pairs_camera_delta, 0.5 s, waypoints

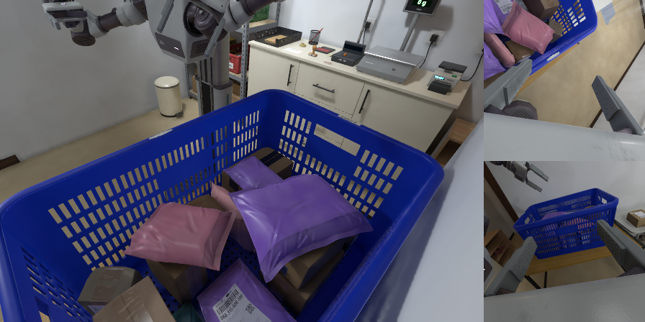R -532 -447 802, 67 59 -46, -73 41 -55, 104. L -130 -281 571, -42 91 4, -89 -40 -23, 104. Camera 791, 4 -76 -65

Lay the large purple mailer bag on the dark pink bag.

L: position x=-1 y=+18 z=+9 rotation rx=+2.0 ry=-6.4 rz=-7.9
